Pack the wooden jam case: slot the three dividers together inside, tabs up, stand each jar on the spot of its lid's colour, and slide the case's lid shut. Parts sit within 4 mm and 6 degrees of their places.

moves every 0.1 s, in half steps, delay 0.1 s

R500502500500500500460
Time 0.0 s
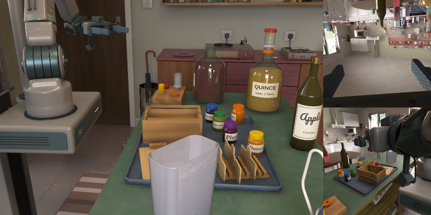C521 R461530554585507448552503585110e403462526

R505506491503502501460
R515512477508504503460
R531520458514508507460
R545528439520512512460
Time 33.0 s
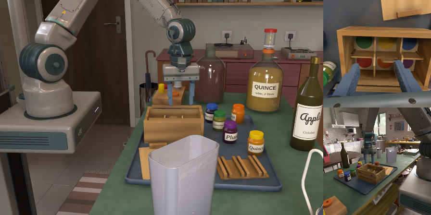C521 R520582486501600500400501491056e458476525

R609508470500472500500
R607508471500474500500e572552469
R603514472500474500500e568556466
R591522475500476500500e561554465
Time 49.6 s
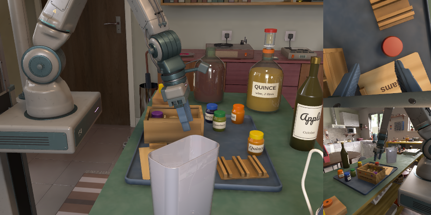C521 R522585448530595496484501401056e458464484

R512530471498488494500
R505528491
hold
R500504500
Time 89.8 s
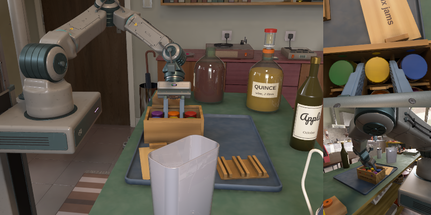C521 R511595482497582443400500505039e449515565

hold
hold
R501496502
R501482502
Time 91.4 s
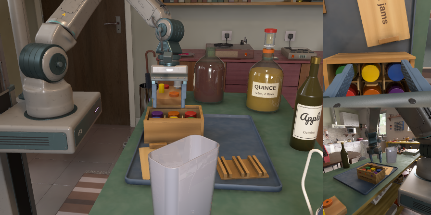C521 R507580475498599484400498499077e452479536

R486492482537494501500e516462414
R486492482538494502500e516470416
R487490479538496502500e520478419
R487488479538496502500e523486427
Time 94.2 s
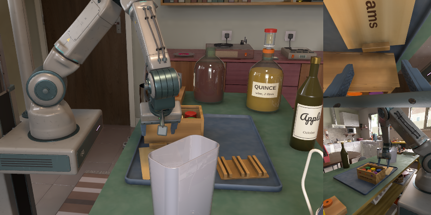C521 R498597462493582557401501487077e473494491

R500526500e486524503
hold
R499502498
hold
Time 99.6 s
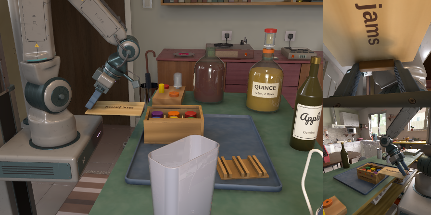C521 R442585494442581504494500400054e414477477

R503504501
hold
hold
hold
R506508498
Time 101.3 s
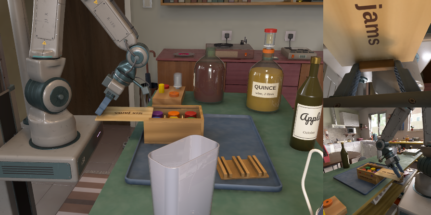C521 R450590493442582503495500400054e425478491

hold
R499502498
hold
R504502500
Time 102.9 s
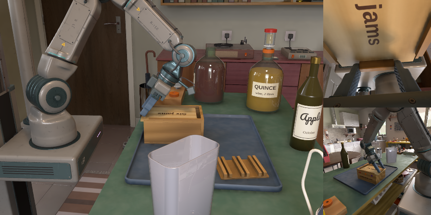C521 R488590491443582503495501400054e454492511

R511504500
hold
hold
R500502500
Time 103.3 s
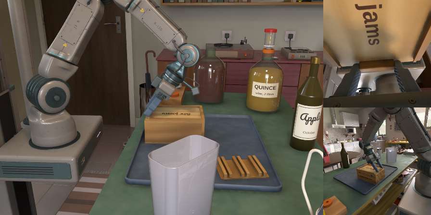C521 R489590491443582503495500400054e455493512

hold
hold
R500504500499500498515
hold
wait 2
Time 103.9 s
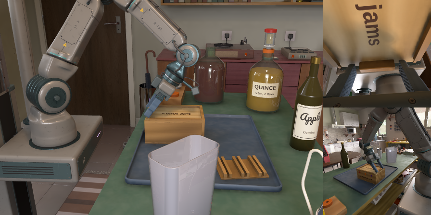C521 R489590491443582503495500400069e455493512

R502500499
R508488499
R514474499
R519464499e492494497
R521456498501500502540e492494497
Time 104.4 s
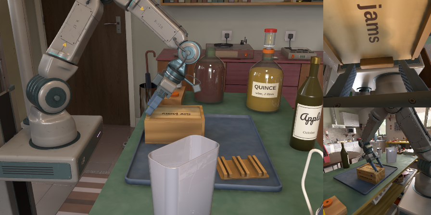C521 R491587491443582503495500400069e454492511

R525442499501500502540e490492491
R529428497500500500529e488490485
R527426498e489490487
R525434499
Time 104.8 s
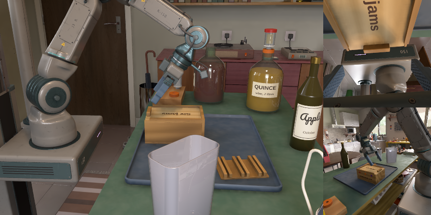C521 R496574490443582503495500400109e453491510

R519450499
R513468499
R504486500
hold
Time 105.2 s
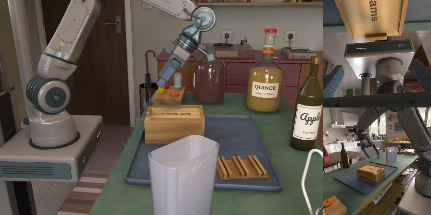C521 R501562490443582503495500400110e452490508

hold
hold
hold
hold
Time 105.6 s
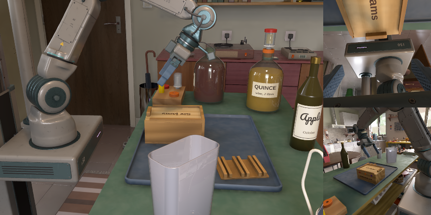C521 R501562490443582503495500400110e452490508

hold
hold
hold
hold
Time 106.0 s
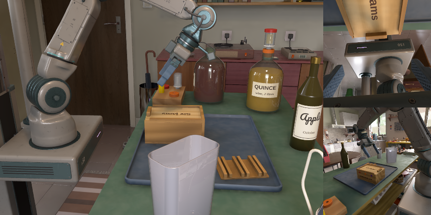C521 R501562490443582503495500400110e452490508

done
